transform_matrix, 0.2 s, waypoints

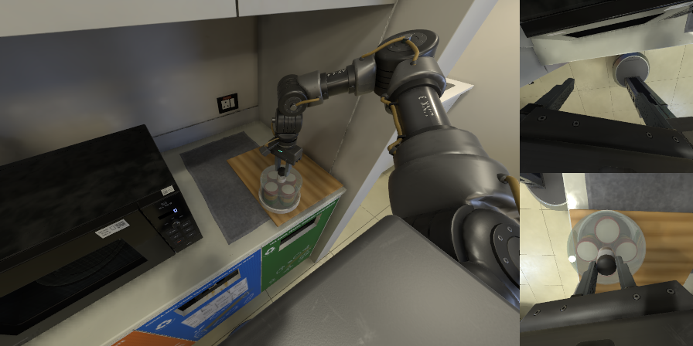R 492 -374 1091, 0 -1 -100, 96 27 0, 33. L 351 329 1321, 0 0 -100, -34 -94 0, 110. Base. Head -32 46. Camera 119 -43 1585, 59 -37 -72, -53 -85 0
right matrix: -0.272 0.962 0.001 0.492 0.962 0.272 -0.006 -0.374 -0.006 0.000 -1.000 1.091; gripper: 0.033
left matrix: 0.939 -0.343 -0.001 0.351 -0.343 -0.939 -0.003 0.329 0.000 0.003 -1.000 1.321; gripper: 0.110
base: 0.000 0.000 0.000
head: -0.557 0.803

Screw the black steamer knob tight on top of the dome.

right matrix: -0.267 0.964 0.000 0.491 0.964 0.267 0.002 -0.373 0.002 0.000 -1.000 1.088; gripper: 0.001
left matrix: 0.939 -0.343 -0.001 0.350 -0.343 -0.939 -0.003 0.330 0.000 0.003 -1.000 1.320
